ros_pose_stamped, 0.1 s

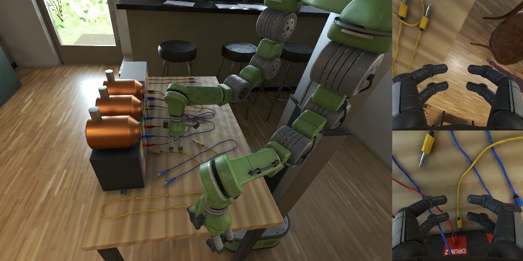R 486 10 45, 1 0 -100, 11 99 0, 33, tips 18 -25 130, 18 24 131, -18 25 131, -18 -25 131. L 420 401 99, 0 0 -100, -49 87 0, 34, tips 18 25 131, 18 -25 131, -18 -25 130, -18 25 131. Base. Camera 519 620 672, -14 -74 -66, -99 13 6
right_pose: {position: {x: 0.4860, y: 0.0101, z: 0.0453}, orientation: {x: 0.053, y: 0.999, z: -0.002, w: 0.004}}
right_gripper: {position: 0.0331}
right_thumb: {thumb_x: 0.0182, thumb_y: -0.0249, thumb_z: 0.1305}
right_index: {index_x: 0.0184, index_y: 0.0241, index_z: 0.1309}
right_middle: {middle_x: -0.0184, middle_y: 0.0246, middle_z: 0.1306}
right_ring: {ring_x: -0.0184, ring_y: -0.0246, ring_z: 0.1307}
left_pose: {position: {x: 0.4202, y: 0.4009, z: 0.0988}, orientation: {x: 0.252, y: -0.968, z: 0.000, w: 0.001}}
left_gripper: {position: 0.0335}
left_thumb: {thumb_x: 0.0182, thumb_y: 0.0245, thumb_z: 0.1310}
left_index: {index_x: 0.0184, index_y: -0.0250, index_z: 0.1306}
left_middle: {middle_x: -0.0184, middle_y: -0.0247, middle_z: 0.1304}
left_ring: {ring_x: -0.0184, ring_y: 0.0246, ring_z: 0.1307}
base: {forward: 0.0000, left: 0.0000, turn_left: 0.000}

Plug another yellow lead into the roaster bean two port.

right_pose: {position: {x: 0.4848, y: 0.0105, z: 0.0346}, orientation: {x: 0.053, y: 0.999, z: 0.000, w: 0.001}}
right_gripper: {position: 0.0329}
right_index: {index_x: 0.0184, index_y: 0.0242, index_z: 0.1308}
right_middle: {middle_x: -0.0184, middle_y: 0.0250, middle_z: 0.1305}
right_ring: {ring_x: -0.0184, ring_y: -0.0250, ring_z: 0.1306}
left_pose: {position: {x: 0.4202, y: 0.4007, z: 0.0990}, orientation: {x: 0.252, y: -0.968, z: 0.000, w: 0.001}}
left_gripper: {position: 0.0332}
left_thumb: {thumb_x: 0.0183, thumb_y: 0.0244, thumb_z: 0.1310}
left_index: {index_x: 0.0184, index_y: -0.0256, index_z: 0.1310}
left_middle: {middle_x: -0.0184, middle_y: -0.0248, middle_z: 0.1304}
left_ring: {ring_x: -0.0184, ring_y: 0.0244, ring_z: 0.1307}
base: {forward: 0.0002, left: 0.0000, turn_left: 0.000}
